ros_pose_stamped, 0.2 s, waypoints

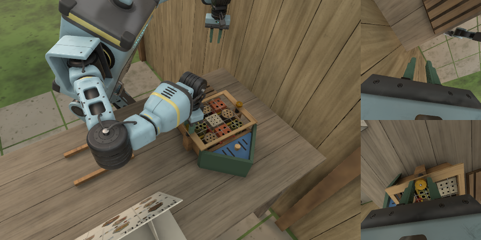R 420 -252 943, 0 0 -100, -58 81 -1, 33. L 443 267 1001, 1 1 -100, -100 -8 -1, 26. Base. Camera 490 -797 1651, -12 62 -77, 98 22 2
right_pose: {position: {x: 0.4196, y: -0.2519, z: 0.9429}, orientation: {x: -0.307, y: 0.952, z: -0.002, w: 0.001}}
right_gripper: {position: 0.0325}
left_pose: {position: {x: 0.4431, y: 0.2667, z: 1.0007}, orientation: {x: -0.734, y: 0.679, z: -0.001, w: 0.006}}
left_gripper: {position: 0.0264}
base: {forward: 0.0000, left: 0.0000, turn_left: 0.000}

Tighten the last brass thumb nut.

right_pose: {position: {x: 0.4196, y: -0.2516, z: 0.9440}, orientation: {x: -0.327, y: 0.945, z: -0.002, w: 0.001}}
left_pose: {position: {x: 0.4431, y: 0.2667, z: 1.0011}, orientation: {x: -0.734, y: 0.679, z: -0.002, w: 0.006}}
base: {forward: 0.0000, left: 0.0001, turn_left: 0.000}
